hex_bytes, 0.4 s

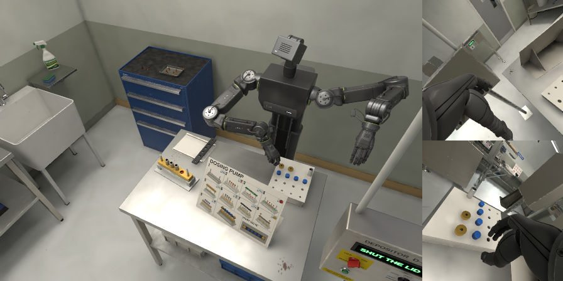R 271 1160 945, -1 100 1, 63 1 -77, 32, tips 13 17 104, 20 61 105, 5 62 105, -9 34 55, -18 33 50. L 557 895 752, 0 100 0, 50 0 87, 81, tips 13 10 103, 18 -89 104, 3 -90 105, -11 -90 102, -24 -88 86. Base. Camera 2197, -4 72 69, 100 5 0

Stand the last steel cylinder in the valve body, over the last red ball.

AEBBDD7F18088056CB9B0800800800800800800800800800800800800800800800800800800800800800000800800800800800800800800800800800800800800800800800800
